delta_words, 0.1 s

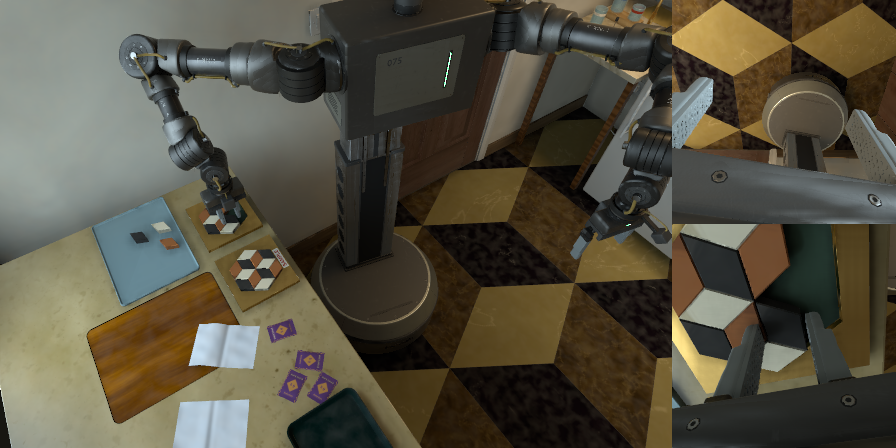R -330 1075 844, 0 100 0, 85 0 53, 35. L 580 902 611, 0 100 0, -94 0 -34, 110. Base. Camera 1108, -2 80 60, 100 2 0

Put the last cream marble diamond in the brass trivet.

R up 3 away 1 open 5 L right 0 B500500500
